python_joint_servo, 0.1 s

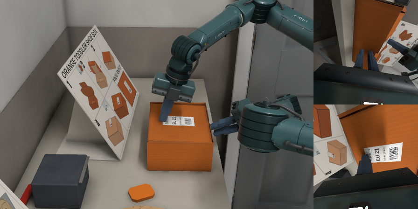R joints 115 35 -120 92 -82 65 139, 553 -180 107, 26 3 -96, -96 -7 -27, 0. L joints 89 -19 -109 98 -151 93 31, 401 -191 68, 85 -19 -49, 50 3 86, 13. Torso joints 341. Base. Camera 476 757 655, 9 -87 -48, -99 -11 0
right.servo_j([2.002, 0.619, -2.087, 1.613, -1.427, 1.126, 2.421])
right.gripper.move(0.000)
left.servo_j([1.558, -0.331, -1.901, 1.704, -2.635, 1.627, 0.549])
left.gripper.move(0.013)
torso.move(0.341)
base.move(0.000, 0.000, 0.000)

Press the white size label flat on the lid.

right.servo_j([2.015, 0.647, -2.096, 1.679, -1.443, 1.125, 2.458])
left.servo_j([1.558, -0.331, -1.901, 1.703, -2.635, 1.627, 0.548])
